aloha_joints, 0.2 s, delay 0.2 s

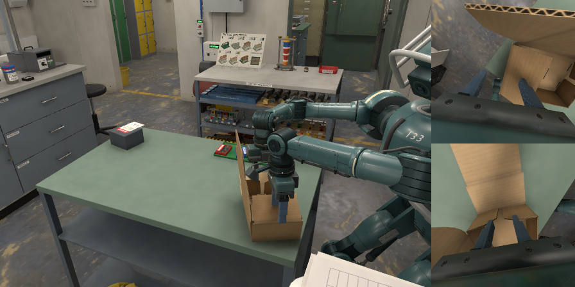R joints 86 27 -76 84 -91 98 -32, 507 -97 85, -2 9 -100, -100 1 3, 40. L joints 114 26 -110 82 -69 87 -130, 515 133 127, -1 4 -100, -3 -100 -4, 70. Torso joints 251. Base. Camera 729 842 706, -5 -89 -45, -100 7 -3
[1.983, 0.446, -1.921, 1.423, -1.199, 1.512, -2.273, 0.64, 1.498, 0.466, -1.321, 1.470, -1.585, 1.716, -0.558, 0.36, 0.251, 0.000, 0.000, 0.000]

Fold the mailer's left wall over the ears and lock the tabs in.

[1.949, 0.345, -1.977, 1.398, -1.225, 1.473, -2.225, 0.78, 1.474, 0.424, -1.330, 1.354, -1.527, 1.759, -0.613, 0.37, 0.251, 0.000, 0.000, 0.000]
